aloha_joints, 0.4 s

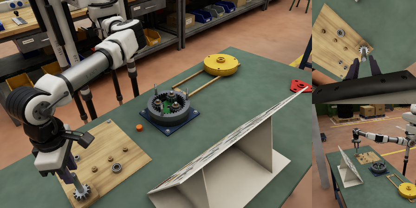R joints 11 102 96 61 77 90 54, 728 -432 129, 0 0 -100, 82 -57 0, 29. Torso joints 650. Base. Camera 1132 -438 591, -62 46 -63, 64 76 -8
[0.192, 1.772, 1.682, 1.062, 1.339, 1.575, 0.938, 0.27, 0.650, 0.000, 0.000, 0.000]

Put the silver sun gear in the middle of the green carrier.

[0.187, 1.738, 1.701, 1.079, 1.360, 1.537, 0.930, 0.27, 0.650, 0.000, 0.000, 0.000]
